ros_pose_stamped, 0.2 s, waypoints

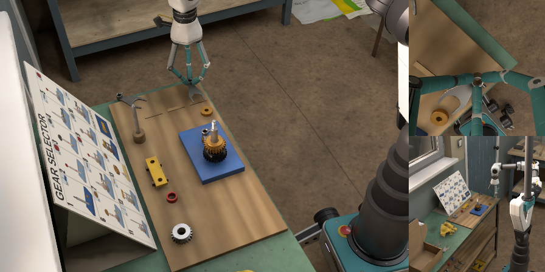R 514 -356 50, 0 0 -100, -93 -36 0, 11, tips 0 -11 198, 11 7 198, -10 6 198. Base. Camera 675 654 911, -13 -67 -73, -97 23 -4
pose: {position: {x: 0.5136, y: -0.3556, z: 0.0498}, orientation: {x: -0.825, y: 0.565, z: 0.000, w: 0.002}}
gripper: {position: 0.0109}
thumb: {thumb_x: 0.0000, thumb_y: -0.0112, thumb_z: 0.1979}
index: {index_x: 0.0110, index_y: 0.0068, index_z: 0.1982}
middle: {middle_x: -0.0098, middle_y: 0.0058, middle_z: 0.1983}
base: {forward: 0.0000, left: 0.0000, turn_left: 0.000}

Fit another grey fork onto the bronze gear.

pose: {position: {x: 0.5148, y: -0.3241, z: 0.0863}, orientation: {x: -0.825, y: 0.564, z: 0.000, w: 0.001}}
gripper: {position: 0.0092}
thumb: {thumb_x: 0.0000, thumb_y: 0.0051, thumb_z: 0.1920}
index: {index_x: -0.0119, index_y: -0.0072, index_z: 0.1882}
middle: {middle_x: 0.0116, middle_y: -0.0067, middle_z: 0.1888}
base: {forward: 0.0001, left: 0.0001, turn_left: 0.000}
